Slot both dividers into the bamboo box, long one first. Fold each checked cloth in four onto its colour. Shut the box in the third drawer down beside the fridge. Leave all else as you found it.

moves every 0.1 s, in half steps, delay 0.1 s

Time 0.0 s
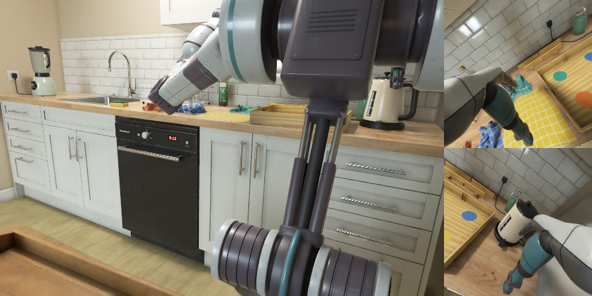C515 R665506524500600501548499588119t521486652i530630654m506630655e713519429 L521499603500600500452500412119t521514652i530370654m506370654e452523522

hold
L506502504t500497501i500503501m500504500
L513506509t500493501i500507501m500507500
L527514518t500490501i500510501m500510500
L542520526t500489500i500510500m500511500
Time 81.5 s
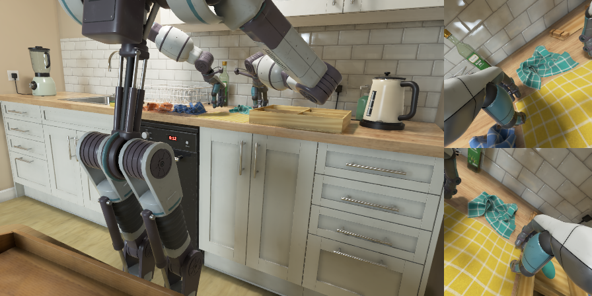C515 R550545622500600500548500588040t521528653i530588654m506589654e582507492 L498545649500600500452500412040t521473653i530411655m506412654e383437611

R501516502 L496520500
R500516500 L497516499
R500514500 L499514498
R500512500 L500512500
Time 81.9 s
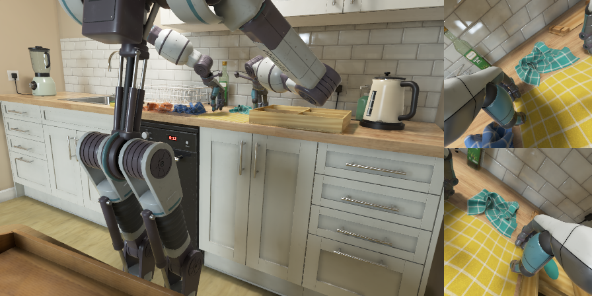C515 R551548622500600500548500588040t521528653i530588654m506589654e581508492 L498548649500600500452500412040t521473653i530411655m506412654e383439612

R500512500 L500512500e505502502
R500510500 L500508500e504500500
L500506500e503502501
hold
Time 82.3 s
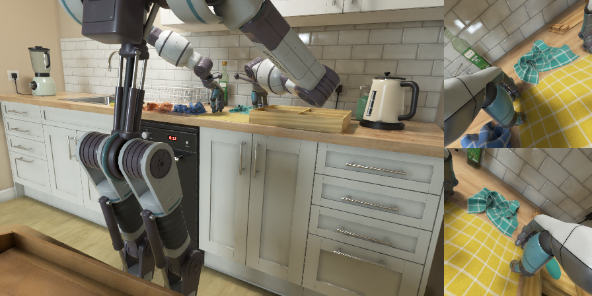C515 R551549622500600501548499588040t521528653i529588654m506589654e581509491 L498551649500600500452500412040t521473653i530411655m506412654e384440612

R500508500
hold
Li500501500
Ri501500501
R500508500500500500500 L500504500504500498500
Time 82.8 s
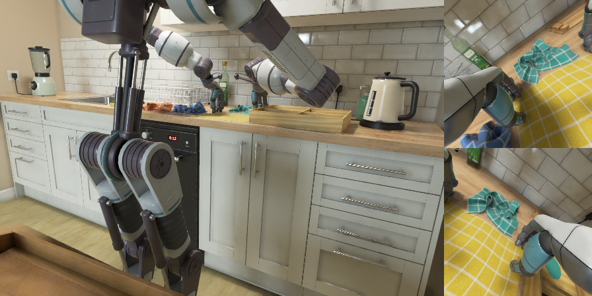C515 R551549622500600501548499588040t521528653i529588654m506589654e581509491 L498551649500600500452500412040t521472653i530412655m506412654e384440612

R499506498504500498500i501501501 L500504500505500497500
L500506500
hold
Rt500498501
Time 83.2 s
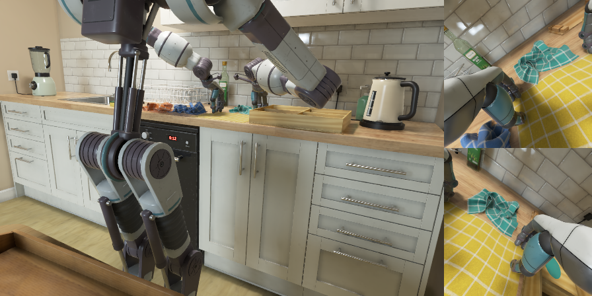C515 R550549622501600503548497588039t521529653i530588655m506589654e581510490 L498551649501600502452502412039t521472653i530412655m506412654e383440612

R501506502
Rt500500501i500496499m500499500 Lt501499500i500502500m500501500
Rt500503500i499493499m500496500 Lt501496500i500505500m500505500
R500506500t500505500 L500506500
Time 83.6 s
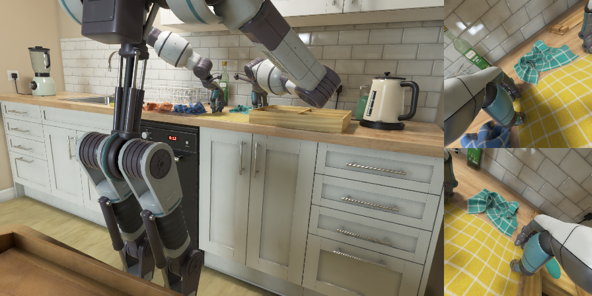C515 R550549622501600502548498588036t521530653i530585654m506587654e581510490 L498551649501600502452502412037t521471653i530414655m506414654e384440612

R500506500t500505500i500495500m500496500 Lt500496500i500505500m500505500
R500506500t500505500i500496500m500496500 L499506503t501496500i500505500m500505500
R500506500t500505500i500496500m500496500 L499506503t501496500i500505500m500505500
Rt500506499i500496500m500496500 L498506501t501495500i500505500m500505500
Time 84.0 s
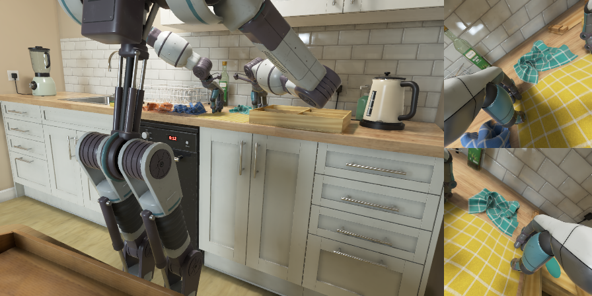C515 R550549621501600502548498588028t521533654i530579654m506583654e581510490 L497551648501600502452502412029t521469653i530420655m506420654e383440612

R502508499t500506499i500496500m500496500 Lt500494500i500505500m500505500
R502508499t500506499i500496500m500496500 L500508500t500494500i500505500m500505500
R500506500t500505500i500496500m500496500 L500508500t500494500i500505500m500505500
R500506500t500505500i500496500m500495500 Lt500493500i500506500m500505500
